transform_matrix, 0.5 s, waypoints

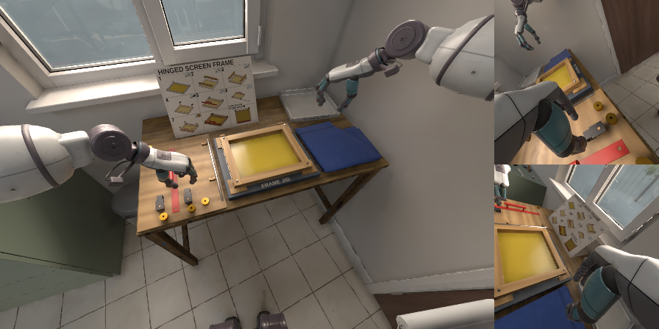R 728 -400 224, -1 0 -100, 68 74 -1, 50, tips 22 23 153, 30 93 155, 6 93 154. L 545 169 82, 0 -1 -100, -18 98 -1, 22, tips 21 -28 153, 23 -87 155, 8 -54 93. Base. Head -8 54. Camera 185 -9 640, 59 -8 -80, -13 -99 0
right matrix: -0.736 0.677 -0.006 0.728 0.677 0.736 -0.003 -0.400 0.003 -0.006 -1.000 0.224; gripper: 0.050; thumb: 0.022 0.023 0.153; index: 0.030 0.093 0.155; middle: 0.006 0.093 0.154
left matrix: -0.984 -0.177 -0.002 0.545 -0.177 0.984 -0.009 0.169 0.004 -0.008 -1.000 0.082; gripper: 0.022; thumb: 0.021 -0.028 0.153; index: 0.023 -0.087 0.155; middle: 0.008 -0.054 0.093
base: 0.000 0.000 0.000
head: -0.134 0.935

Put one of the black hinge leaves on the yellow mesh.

right matrix: -0.736 0.677 -0.007 0.728 0.677 0.736 -0.003 -0.400 0.003 -0.007 -1.000 0.224; middle: 0.006 0.094 0.154
left matrix: -0.984 -0.176 -0.001 0.545 -0.176 0.984 0.000 0.170 0.001 0.000 -1.000 0.061; gripper: 0.018; thumb: 0.022 -0.032 0.153; index: 0.023 -0.083 0.154; middle: 0.009 -0.054 0.093
head: -0.133 0.935
